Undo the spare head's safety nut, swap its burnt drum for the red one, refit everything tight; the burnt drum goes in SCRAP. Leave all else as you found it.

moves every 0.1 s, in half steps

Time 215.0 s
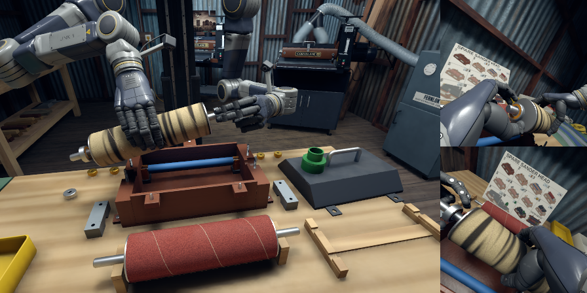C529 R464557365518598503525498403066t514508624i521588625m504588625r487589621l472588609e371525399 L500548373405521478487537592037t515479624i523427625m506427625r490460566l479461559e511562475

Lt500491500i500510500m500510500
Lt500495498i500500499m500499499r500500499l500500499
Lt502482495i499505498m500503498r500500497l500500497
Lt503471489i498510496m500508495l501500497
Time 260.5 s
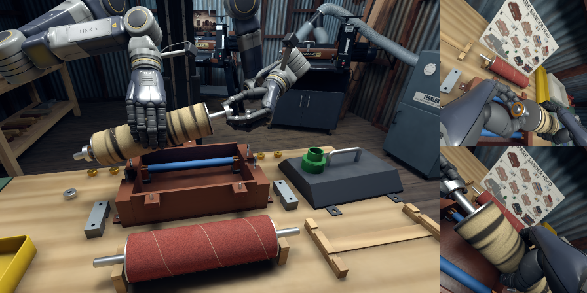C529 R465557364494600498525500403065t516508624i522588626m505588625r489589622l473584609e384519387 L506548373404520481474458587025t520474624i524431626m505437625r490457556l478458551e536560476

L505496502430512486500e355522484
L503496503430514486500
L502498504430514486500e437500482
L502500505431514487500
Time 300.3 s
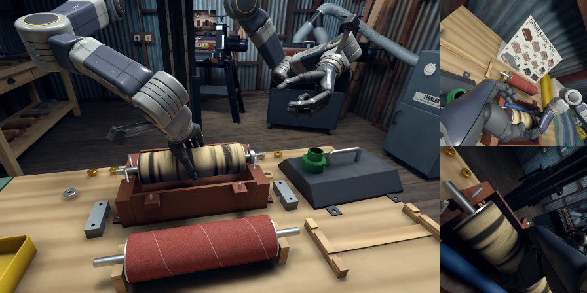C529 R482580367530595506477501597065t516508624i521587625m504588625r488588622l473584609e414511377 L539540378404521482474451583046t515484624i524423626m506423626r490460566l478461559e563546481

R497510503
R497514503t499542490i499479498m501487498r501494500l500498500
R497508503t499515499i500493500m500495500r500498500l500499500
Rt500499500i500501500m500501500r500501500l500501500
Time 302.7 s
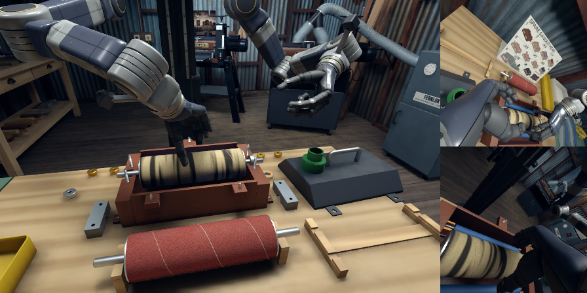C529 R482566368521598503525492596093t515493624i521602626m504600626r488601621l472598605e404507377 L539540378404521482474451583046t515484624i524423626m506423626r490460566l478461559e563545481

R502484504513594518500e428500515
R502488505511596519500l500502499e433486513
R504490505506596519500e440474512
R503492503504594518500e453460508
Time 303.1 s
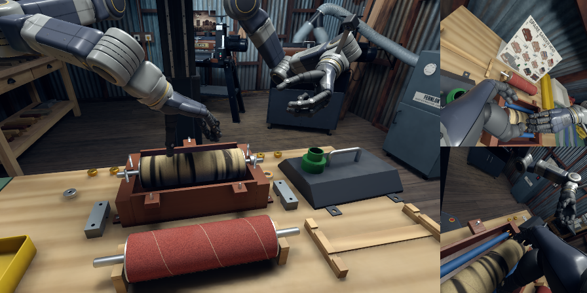C529 R483564368507600500584494554094t515492624i521601626m504601626r488602621l472600604e389504380 L539540378404521482474451583046t515484624i524423626m506423626r490460566l478461559e563546481

R503496503500582511500e467446504
R503502503501572506500e486430498
R501504502500566504500e502416495 Le503502497
R501502502501560502500
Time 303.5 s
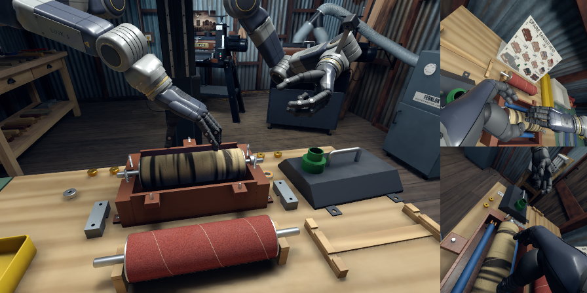C529 R483564368499600499600501500094t515492624i521601626m504601626r488602621l472601604e385488379 L539540378404521482474451583046t515484624i524423626m506423626r490460566l478461559e563545481

R502500504502554499500e518440496
R500500504499550498500e508486499
R500502504500552500500e491540500
R501502502500564500500e488596503 Le501498497
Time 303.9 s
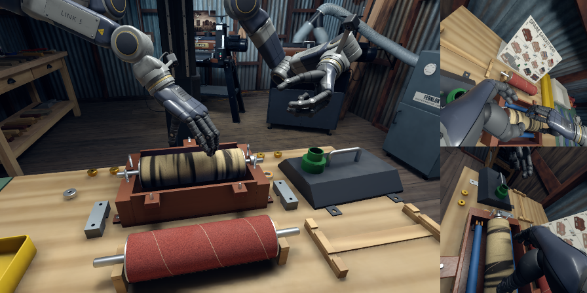C529 R484565369499600500592501461094t515492624i521601626m504601626r488602621l472601604e386485379 L539539378404521482474452584046t515484624i524423626m506423626r490460566l478461559e563546481

R499502498500576500500e503604503
R498502496499586498500
R500504500497592499500e563556489
R503506501498584501500
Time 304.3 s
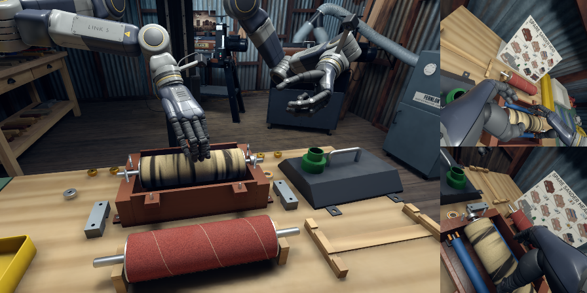C529 R484565368500600501552501415094t515492624i521601626m504601626r488602621l472601604e392503379 L539540378404521482474451583046t515484624i524423626m506423626r490460566l478461559e563545481

R503504501498566501500
R498504501499542503500
hold
hold
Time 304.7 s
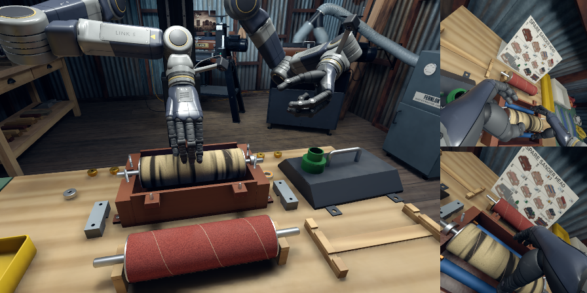C529 R484566368499600500521500402094t515492624i521601626m504601626r488602621l472601604e402508378 L539540378404521482474451583046t515484624i524423626m506423626r490460566l478461559e563545481

R497498503500500500500
R497498503
hold
R498510501
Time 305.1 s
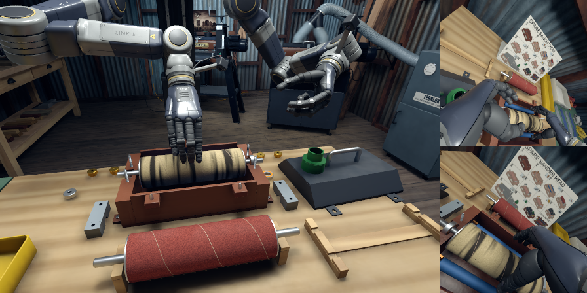C529 R484566368499600500521500402094t515492624i521601626m504601626r488602621l472601604e402508378 L539540378404521482474451583046t515484624i524423626m506423626r490460566l478461559e563545481

R498528501e501508502
R499544503e502514504
R501550502501500497500e501522506
R499552503e501526508
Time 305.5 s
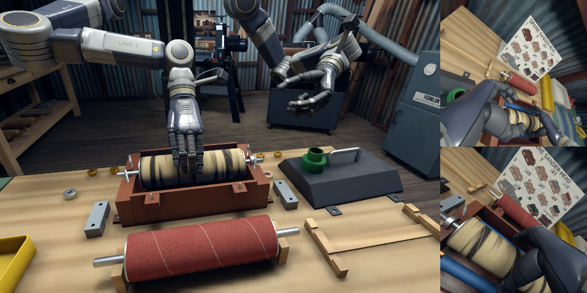C529 R484575368500600501521501402094t515492624i521601626m504601626r488602621l472601604e402511378 L539540378404521482474451583046t515484624i524423626m506423626r490460566l478461559e563545481

R498546501e501524508
R499532503e502516505
hold
R498502501
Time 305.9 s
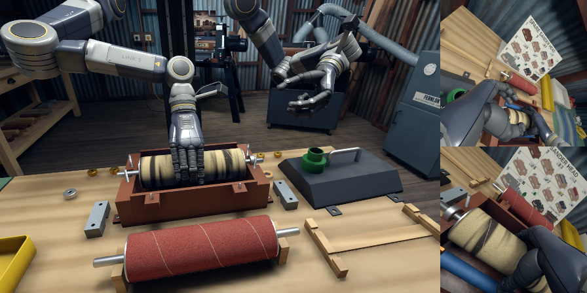C529 R484582368500600501521501402094t515492624i521601626m504601626r488602621l472601604e403515380 L539540378404521482474451583046t515484624i524423626m506423626r490460566l478461559e563546481

R498498501
Rt500505500i500498500m500496500r500494500l500496502
Ri500498500
Rt500504500m500496500r500494500l500496502
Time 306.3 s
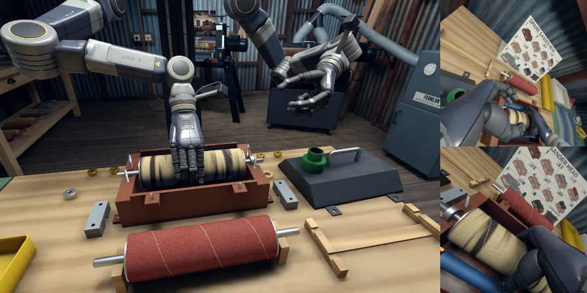C529 R484582368500600501521501402086t515497625i521597627m504598626r488596621l472598606e403515380 L539540378404521482474451583046t515484624i524423626m506423626r490460566l478461559e563546481

Rt500504500i500506498m500496500r500494500l500496502
Rt500505500m500496500r500494500
Rm500496500r499494500l500496502
Rt500504500m500496500r499494500l500496502
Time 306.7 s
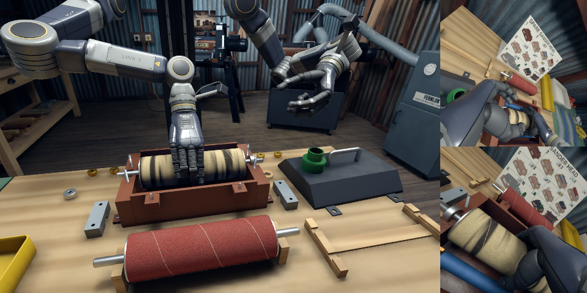C529 R484582368500600501521501402079t515502625i521600626m504593626r487590621l472593608e403515380 L539540378404521482474451583046t515484624i524423626m506423626r490460566l478461559e563546481

Rt500504500m500495500r500499500l500496501
Rt500504500m500495500l500496501
Rt500504500m500495500l500498500
Rt500499500m500495500l500502500
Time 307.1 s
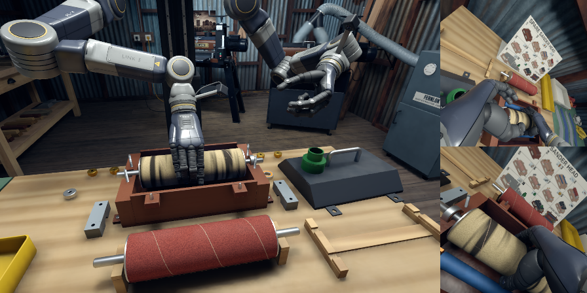C529 R484582368500600501521501402075t515504624i521600626m504588626r488589621l473588609e403515380 L539540378404521482474451583046t515484624i524423626m506423626r490460566l478461559e563546481

Rt500509500i500499500m500498499r500502500l500505498
Rt501530497i500489502m500493499
Rt503549489i499478503m500487498
R498490501t504552486i499476502m500484498r500497501
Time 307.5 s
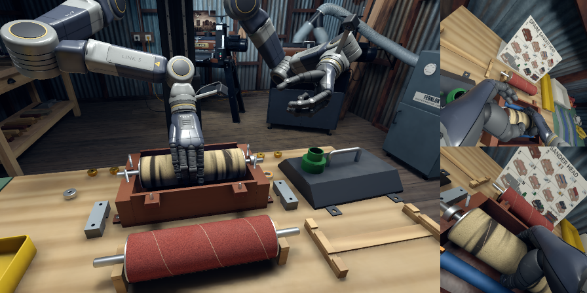C529 R484582368500600501521501402070t515508625i521596627m504589625r488591621l473593608e403515380 L539540378404521482474452583046t515484624i524423626m506423626r490460566l478461559e563546481

R498476501t504552485i499475502m500482497r500492500l500498501
R498462501t504552484i500475501m500481497
R499454503i500477501
R498456501m500483497r500501500l500498501 L496498506500500500500
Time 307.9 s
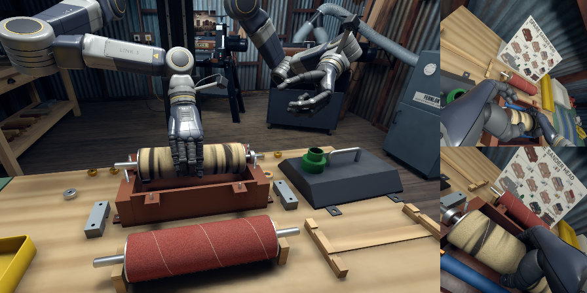C529 R484576368500600501521501402069t515506625i521594628m504587626r487588621l473591609e402513379 L539540378404521482474451583046t515484624i524423626m506423626r490460566l478461559e563546481

R498470501
R498486501e501492497
Ri499478501m501484497r500495500l500498501e504494498 L498498501
hold
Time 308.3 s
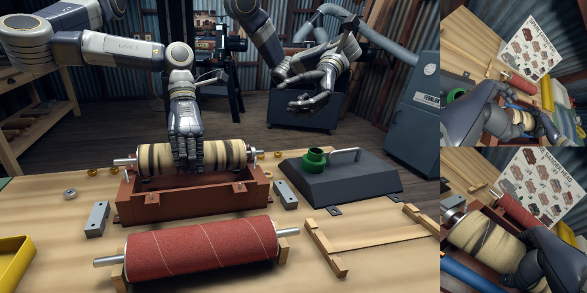C529 R485574368500600501521501402069t515506625i521594628m504587626r487588621l473589609e402512379 L539540378404521482474451583046t515484624i524423626m506423626r490460566l478461559e563546481

R496484502499500498500r500497500
R496470502500500496500m500484497r500501500l500501500
R495448502501500493500
R492428501501500487500r500498500e471472498
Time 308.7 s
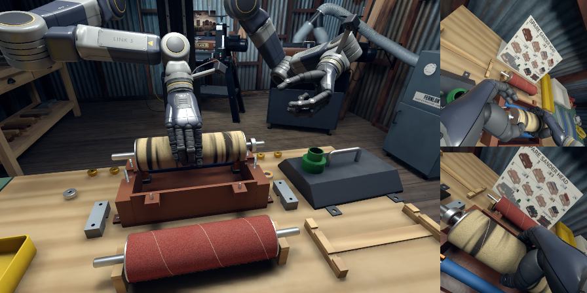C529 R484568368504600501521500402069t515506625i520594628m504587626r487589621l473589609e400510379 L539540378404521482474451583046t515484624i524423626m506423626r490460566l478461559e563545481

R477424497501500482500i500479501r500495500l500499500e445474505 L492500501
R454436495504500479500e413484522 L482502499
R432456491504500479500r500499500l499500500e395494539 L466504498
R419474486503500481500r500502500e389498555 L450508496
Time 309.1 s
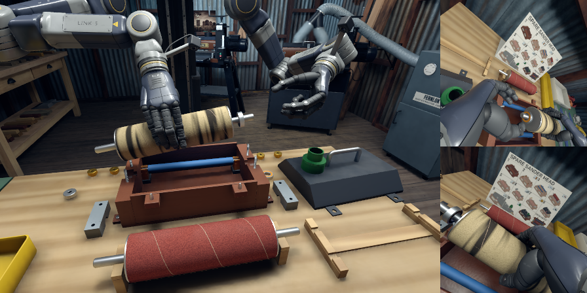C529 R474557366519598503521499402069t516506625i521594628m504587626r487588621l473588610e383507383 L534541377404521482474451583046t515484624i524423626m506423626r490460566l478461559e562547481

R427488489502500486500e405500556 L438512493
R447490493502500490500r501498500e436496544 L428516491
R471492498r501493500e467494524 L428516491
Re488496508 L439514490
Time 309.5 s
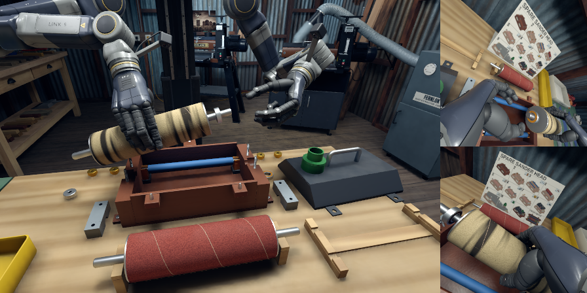C529 R464556364525597504521499402069t515506625i521594628m504587626r488588622l473588609e367507393 L519544374404521482474451583046t515484624i524423626m506423626r490460566l478461559e557551480

Rr500499500 L454510495
Rr500501500 L468506497
L480504500
Rr500496500
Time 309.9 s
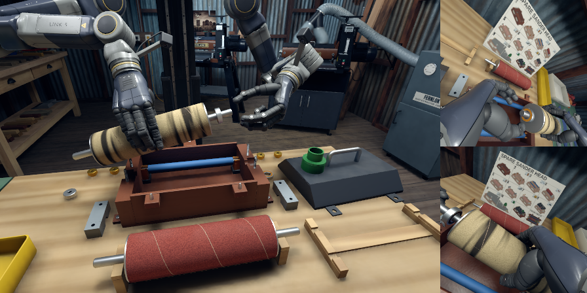C529 R465557364524597505521499402069t515506625i521594628m504587626r488589622l473589609e367507393 L513546373404521482474451583046t515484624i524423626m506423626r490460566l478461559e554553478

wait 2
Rm501484497r500499500
hold
L502498504
R499494503i499480501r500497500
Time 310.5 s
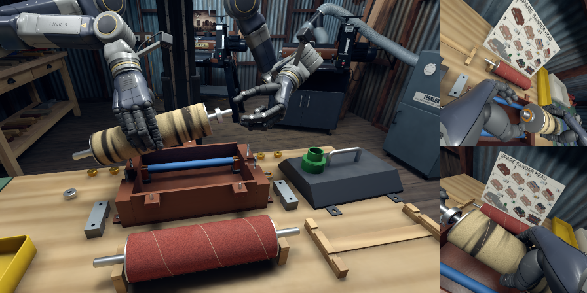C529 R465557364524597504521499402069t515506625i521594628m504587626r488588622l473589609e367507393 L513546373404521482474451583046t515484624i524423626m506423626r490460566l478461559e553553478

hold
hold
hold
L482502499
L463504495501500497500
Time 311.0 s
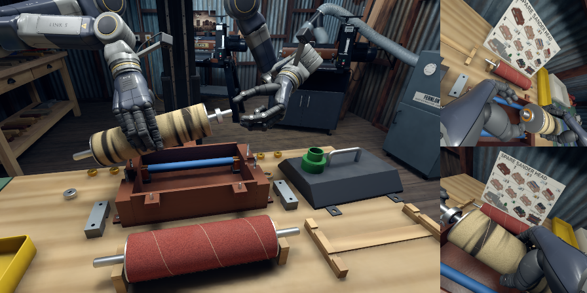C529 R465557364524597504521499402069t515506625i520594627m504587626r487588622l473588609e367507393 L512546373404521482474451583046t515484624i524423626m506423626r490460566l478461559e553553478

L454504495
L456506496
L463506497
L471504500
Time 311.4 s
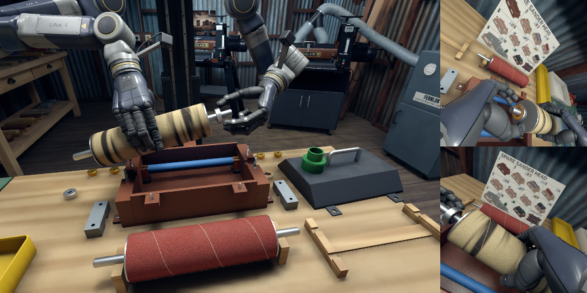C529 R464557364524597504521499402069t515506625i520594627m504587626r487588622l473588609e367507393 L503548371404522482473451583046t515484624i524423626m506423626r490460566l478461559e551555475

L483502501
hold
hold
Ri500480501r499498500
Lt500496500i500505500m500505500
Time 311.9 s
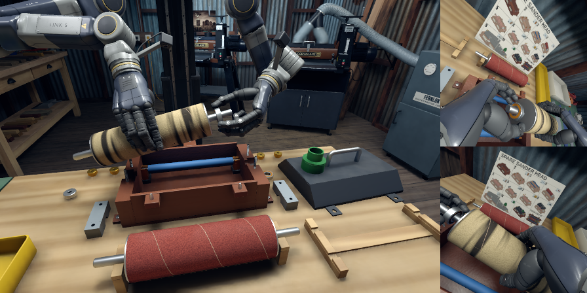C529 R465557364524597504521499402069t515506625i520594627m504587626r487588622l473588609e367507393 L500548371404522482473451583046t515484624i524423626m506423626r490460566l478461559e550555475

L500498504t500488500i500512500m500513500
Lt500488500i500513500m500513500
Lt500490500i500506500m500506500
Lt501495499i499503499m500503498
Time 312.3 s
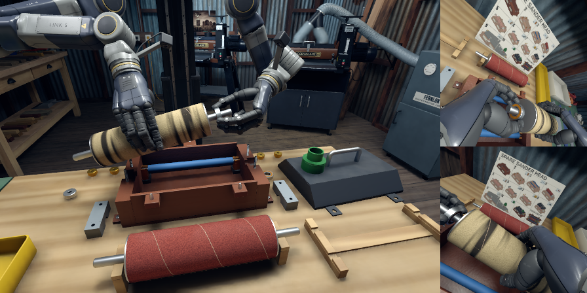C529 R464557364524597504521499402069t515506625i520594627m504587626r487588622l473589609e367507393 L500548371404522482473451583030t515477625i524432626m506432627r490460566l478461559e550555475

Lt502483495i498508497m500508496r500500498l501500498
Lt503473490i498514495m499514493r500500497
Lt503469489i498515495m499516494l501500497
Lt504469489i498516495m499516494r500500497
Lr500500497l500500498
Lr500500497l500500498
Lr500500497l500499498
hold
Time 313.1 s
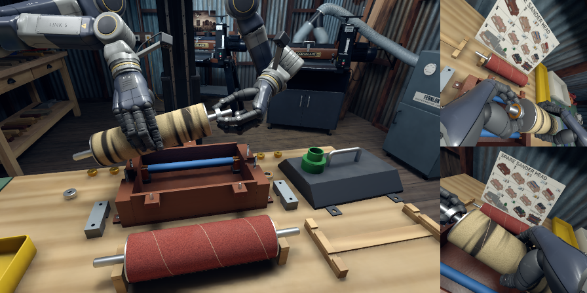C529 R465557364524597505521499402069t515506625i520594627m504587626r487588622l473589609e367507393 L500548371404522482473451583027t514475624i525433625m505433625r491460560l479460554e550555475

Ri501481501r500498500 Lr500499497l500499498
hold
hold
L502498504519496503500r499499499l500499498e529486482
L503498503538492507500
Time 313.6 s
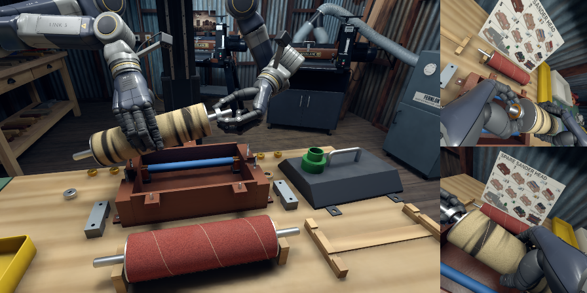C529 R465557364525597505521499402069t515506625i521594628m504587626r487588622l473589609e367507393 L500548371404522483473443577027t514475624i525434625m505433625r490459557l478459551e552554474

L504498505552488509500
L504498505562486511500r500499499
R499492503 L503498503565484512500e556456431
L503498503567484512500
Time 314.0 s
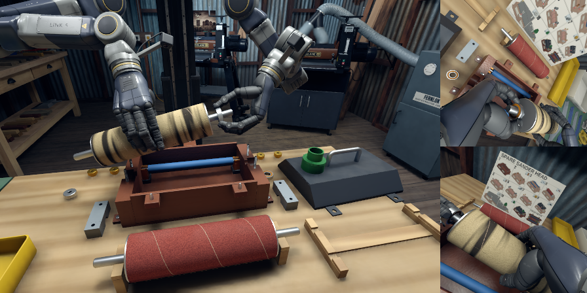C529 R465557364524597505521499402069t515506625i521594628m504587626r487588622l473589609e368507393 L501548371404522483472413540027t513475624i525434625m505433625r490458556l478458551e563547462

L504496505567486512500
L504496505565486512500
L502498504567484512500e518460442
L502500504567484512500
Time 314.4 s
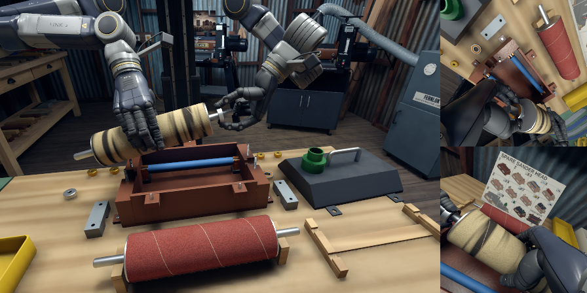C529 R465557364524597505521499402069t515506625i521594628m504587626r487588622l473589609e368507393 L501548371404523483479403489027t513475624i525434625m505433625r490458556l478458551e569538448

L502498504567486512500
L502498504567486513500t506470489i497516495r500499500
L502498504565484512500e496478458
L502500505562484511500e503472463
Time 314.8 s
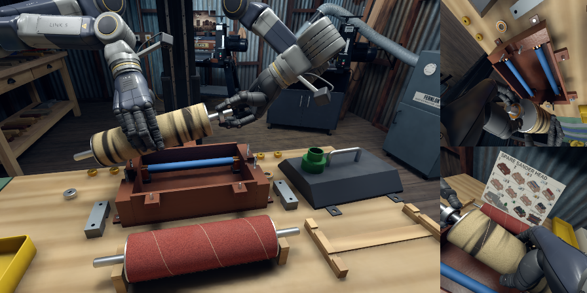C529 R465557364524597505521500402069t515506625i521594628m504587626r487588622l473589609e368507393 L502548371404522483492419442027t514474624i525433625m505433625r490457556l478458551e569532437

L502498505555488510500e510462469
L502498504545490508500e512460473
Rt503554484i499482502m500484498 L502500504526494504500
hold
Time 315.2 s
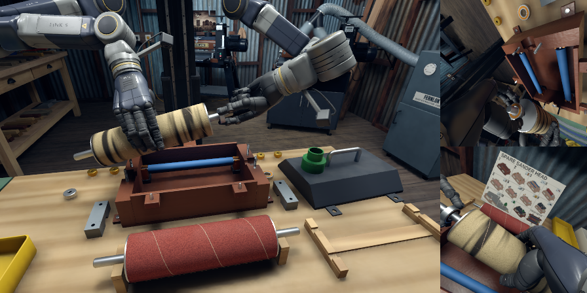C529 R465557364524597505521499402069t515506625i521593628m504587626r487589622l473589609e367507393 L502548371404522483500438422027t515475624i525433625m505433625r490457556l478458551e571526432

hold
Ri500482501r501495500
L500498504496500502500
L500498504481504497500
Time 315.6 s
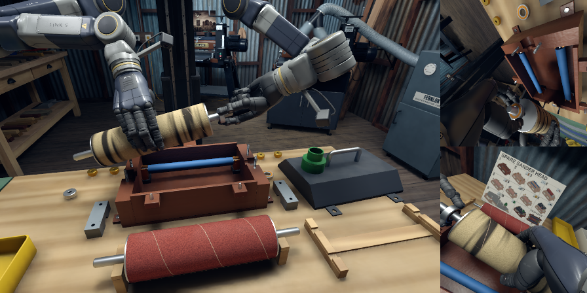C529 R465557364524597505521499402067t515507625i521591628m504588626r487589622l473590609e367507393 L502548371404521483499435424027t515475624i525433625m505433625r490457556l478458551e571526433

Rm501482497r500493500l500499500 L502498504464508492500e511496515
L502498504448512491500
L502498505438514489500
Ri500485501r501495500 L502498505435516488500t499469489i497517495m500513495
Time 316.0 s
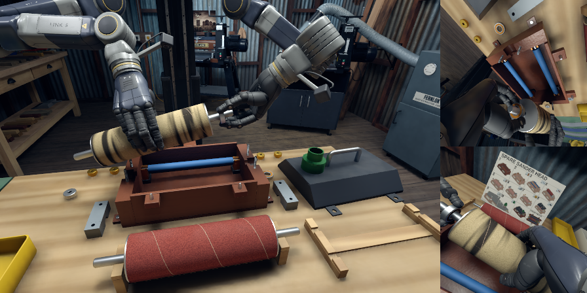C529 R465557364524597504521499402067t516507625i521591628m504588626r487589622l473589609e368507393 L502548371404522483488411456026t520475624i524433625m505435625r490457556l478458551e573527439

L502498504433516488500e510516542
L502498504433516488500t497469489
L502498504433514488500
L502498504433514488500e493532558
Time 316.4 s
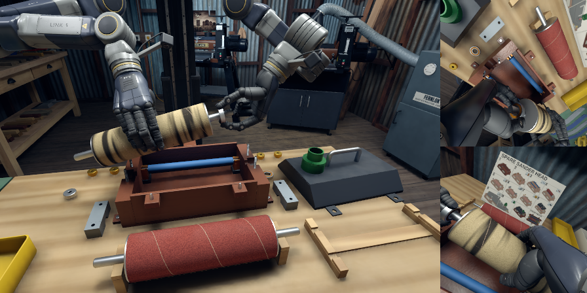C529 R465557364524597504521499402067t516507625i521591628m505588626r488589622l473589609e368507393 L502548371404522483477403506026t519475624i523433626m505435625r490457556l478458551e574533449

L502498504433514487500t497469488
L502498504433516487500
L500498504433516488500t496469488m501513494e470542566
L502498504433514488500
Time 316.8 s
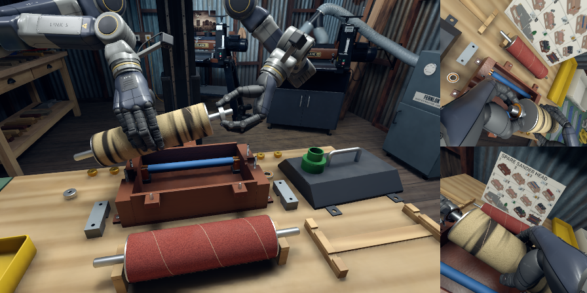C529 R465557364524597504521499402067t516507625i521591628m505588626r488589622l473589609e367507393 L502548371404522483472421554027t517474624i523433626m506434626r490457556l478458551e570541463

L502498504433514488500
L502498504442512489500t498470489m500515494e457534555
L502498504455510492500
L502500504473506494500
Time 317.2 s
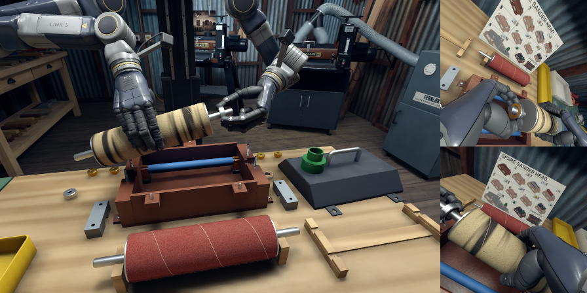C529 R465557364524597504521499402067t516507625i521591628m505588626r488589622l473589609e368507393 L502547371404523483473449582027t514474624i523433626m507433626r490457556l478458551e561548475

Ri499486501r500494500l499499501 L502500504490502498500
hold
hold
Rr500492500l500499500 L502500504518496505500
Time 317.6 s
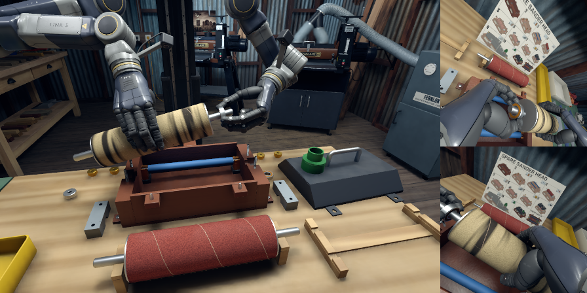C529 R465557364524597504521499402067t515508625i520591628m505589626r487589622l472589609e368507393 L503547371404523483473450582027t513474624i523433626m507432626r490457556l478458551e559549476

L504498505538492507500
Rl500501500 L506498504552488509500e548466450
L506498504562484511500t505471490m499518493
L506498504567484512500t508471490m498519492
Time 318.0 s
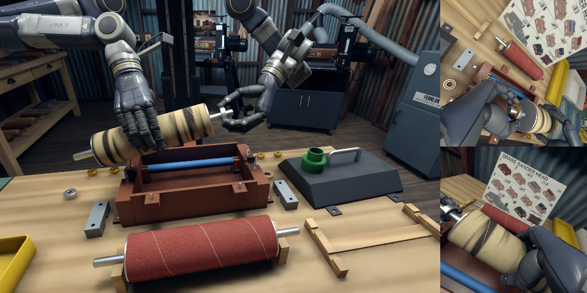C529 R465557364524597505522499402067t515508625i521591628m505589626r487589622l473591609e368507393 L503547371404522483472420552026t508474623i524434626m507431626r490457556l478458551e568543467

Ri500486501l500497501 L506498504567484513500e539452430
L504498505569484513500t509471490i498516495
L504498505568484511500
L503496503567484512500
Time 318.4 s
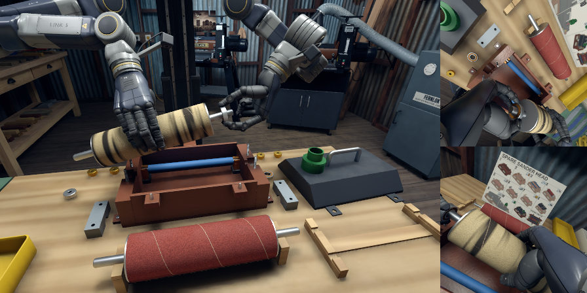C529 R465557364524597505522499402067t515508625i521591628m505589626r487589622l473590609e368507393 L504547372404523483477403503026t512474624i525434626m506433626r490457556l478458551e574534453

L503496503567484513500e507464442
L504498505569486513500
L504498505569486513500
L504498505567484513500
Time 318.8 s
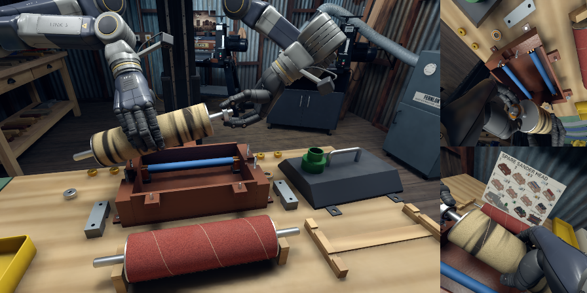C529 R465557364524597505521499402067t515508625i521591628m505589626r487589622l473590609e368507393 L504547372404522483488412453026t512474624i525434626m506433626r490457556l478458551e574528441

L504496505565484512500t507470489m500516493e490482458
L502498505557486509500
L502498505545490506500e498480472
Rm500481497l501497501 L504498505510498502500e510474489
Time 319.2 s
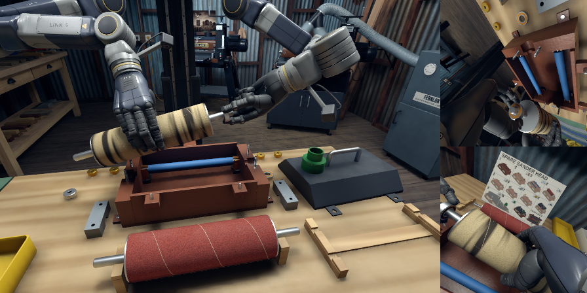C529 R465557364524597505521499402067t515508625i521591628m505589626r487589622l473590609e368507393 L504547372404522483498434425027t514475624i525434626m506433626r490457556l478458551e573524434

L503496503474506496500
L504496505450512492500
L505498506438514489500
L504498505435514488500
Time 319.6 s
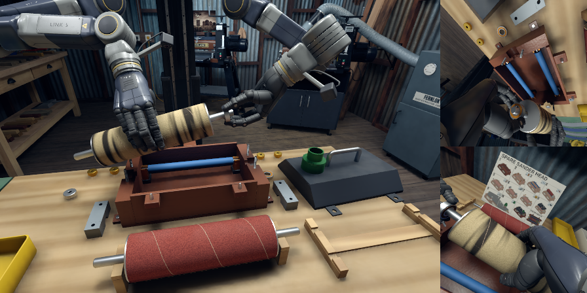C529 R465557364524597504521499402067t516508625i521591628m504588626r487589622l473589609e368507393 L505547372404522483488411456026t519475624i524433626m506435625r490457556l478458551e576524440

L504498505433516488500t499469488i497517494m500513494
R496492502 L504498505433516488500
L504498505433514488500
L504496505433514487500t497469489m500513495
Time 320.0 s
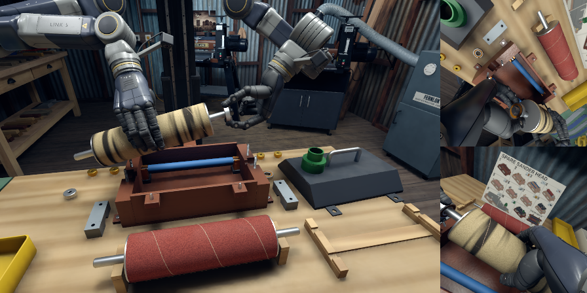C529 R465557364524597504521499402067t516508625i521591628m504588626r487589622l473589609e368507393 L505547372404522483477403506026t519475624i524433626m506435625r490457556l478458551e576530451

L506496504433514487500
L506498504433516488500e480540564
L503498503433516488500
L503498503433514487500
